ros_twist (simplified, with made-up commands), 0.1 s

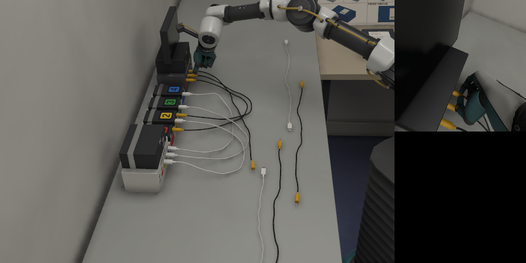R 462 -751 887, 39 1 -92, -50 -84 -22, 0, tips 17 38 105, 18 56 109, 6 45 63, -10 43 56, -22 42 50. Base. Camera 975 690 1815, -26 -74 -62, -92 39 -8

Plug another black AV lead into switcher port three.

twist: {linear: {x: 0.010, y: -0.002, z: 0.011}, angular: {x: 0.00, y: 0.00, z: 0.00}}
gripper: {position: 0.000}
thumb: {thumb_x: 0.000, thumb_y: 0.000, thumb_z: 0.000}
index: {index_x: 0.000, index_y: 0.000, index_z: 0.000}
middle: {middle_x: 0.000, middle_y: 0.000, middle_z: 0.000}
ring: {ring_x: 0.000, ring_y: 0.000, ring_z: 0.000}
little: {little_x: 0.000, little_y: 0.000, little_z: 0.000}
cmd_vel: {linear: {x: 0.000, y: 0.000}, angular: {z: 0.00}}
